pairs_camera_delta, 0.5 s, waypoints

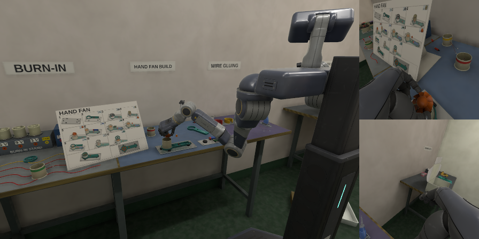R 800 -199 1221, -8 64 77, 73 -49 48, 96, tips 15 -12 123, 21 106 124, 4 106 125, -13 107 122, -28 104 102. L -78 85 1091, -4 71 70, 100 1 5, 27, tips 15 -16 124, 15 -72 125, 7 -45 65, -10 -42 58, -22 -41 52. Base. Camera 533, 1 -95 -32

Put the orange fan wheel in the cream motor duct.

R: position x=+0 y=+0 z=+0 | L: position x=-1 y=+9 z=-4 rotation rx=-0.1 ry=+0.2 rz=-0.4 grip=-15 thumb thumb_x=+1 thumb_y=-8 thumb_z=-1 index index_x=+1 index_y=+8 index_z=-1 middle middle_x=+0 middle_y=+0 middle_z=+0 ring ring_x=+0 ring_y=+0 ring_z=+0 little little_x=+1 little_y=+1 little_z=+0 | base forward=+0 left=+0 turn_left=+0.0
